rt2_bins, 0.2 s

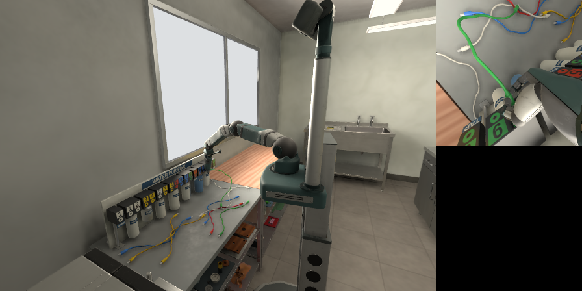R 654 -412 173, 25 -69 -68, 1 70 -71, 1, tips 19 36 106, 18 58 108, 7 44 63. Base. Camera -1 1002 768, 36 -90 -25, -93 -37 -4

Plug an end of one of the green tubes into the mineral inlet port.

0 128 128 128 128 128 128 255 128 128 128 128 128 128 128 128 128 128 128 128
